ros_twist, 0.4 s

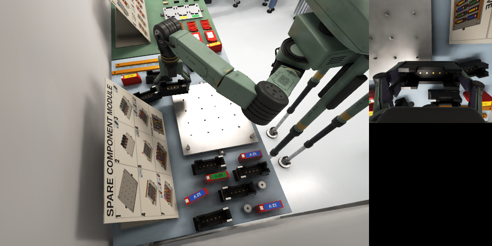R 693 -38 952, 2 9 -100, 100 -3 2, 105. Base. Camera 734 491 1596, -8 -48 -87, -98 19 -2

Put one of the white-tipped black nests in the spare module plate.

twist: {linear: {x: -0.169, y: 0.044, z: -0.048}, angular: {x: 0.00, y: 0.00, z: 0.03}}
gripper: {position: 0.096}
cmd_vel: {linear: {x: 0.000, y: 0.000}, angular: {z: 0.000}}
